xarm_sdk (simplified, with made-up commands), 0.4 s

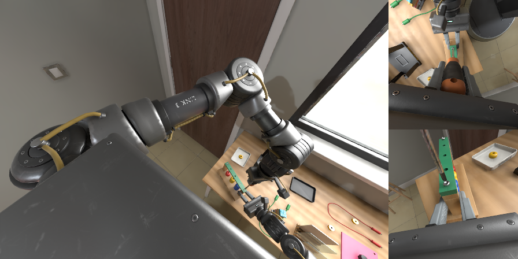R 414 -73 73, 43 77 -47, 87 -49 0, 24. L 414 -70 269, 0 0 -100, -66 75 0, 33. Base. Camera 111 44 869, 50 36 -78, 59 -81 0
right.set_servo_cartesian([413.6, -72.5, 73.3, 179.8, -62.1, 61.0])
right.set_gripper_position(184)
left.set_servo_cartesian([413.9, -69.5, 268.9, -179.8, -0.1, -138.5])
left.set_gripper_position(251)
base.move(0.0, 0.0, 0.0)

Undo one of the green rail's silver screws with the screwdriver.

right.set_servo_cartesian([413.6, -72.4, 73.2, 179.6, -62.1, 61.3])
right.set_gripper_position(137)
left.set_servo_cartesian([413.8, -70.0, 263.9, -179.8, 0.0, -150.9])
left.set_gripper_position(0)
